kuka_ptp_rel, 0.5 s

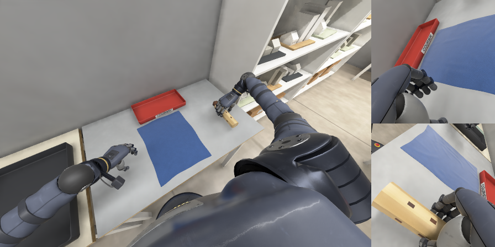R joints 23 55 -11 64 91 -99 -103, 440 -488 70, 0 0 -100, -1 100 0, 39, tips 16 20 124, 20 73 126, 4 73 125, -13 73 121, -28 71 110. L joints 39 52 -68 132 32 -57 34, 401 87 112, 7 -7 -99, -71 69 -10, 50, tips 15 -14 124, 21 -79 125, 4 -80 125, -12 -80 122, -27 -82 109. Torso joints 750. Base. Head -29 54. Camera 115 -36 652, 52 -28 -81, -48 -88 0

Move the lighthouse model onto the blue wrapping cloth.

R: PTP_REL {A1 -20.33, A2 -1.24, A3 9.75, A4 32.69, A5 -6.97, A6 24.47, A7 46.36}
R: GRIP(23.9)
R: SET_thumb({thumb_x -1.0, thumb_y 0.0, thumb_z 0.0})
L: PTP_REL {A1 0.03, A2 -0.05, A3 -0.01, A4 -0.07, A5 0.03, A6 -0.01, A7 -0.02}
L: GRIP(50.4)
